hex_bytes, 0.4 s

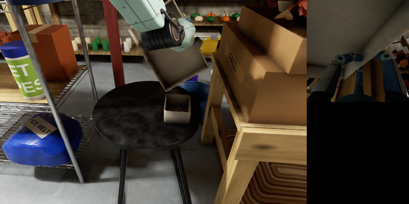R 118 205 674, 41 30 86, 80 -58 -18, 24, tips 0 4 136, 21 17 147, -21 19 147. Camera 1051, -1 58 82, 100 1 0

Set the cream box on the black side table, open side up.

7776488429854B8813D2A800800800800800800800800800
